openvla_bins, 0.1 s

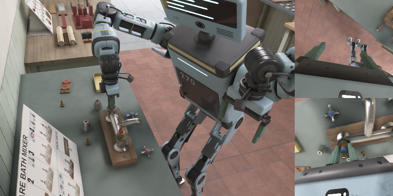R -160 25 1123, -5 78 62, 34 60 -73, 26. L 267 83 741, -5 79 62, -62 -51 60, 110. Base. Camera 850, 5 -79 -62

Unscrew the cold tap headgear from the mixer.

128 128 128 131 95 102 0 128 128 128 128 128 128 255 128 128 128
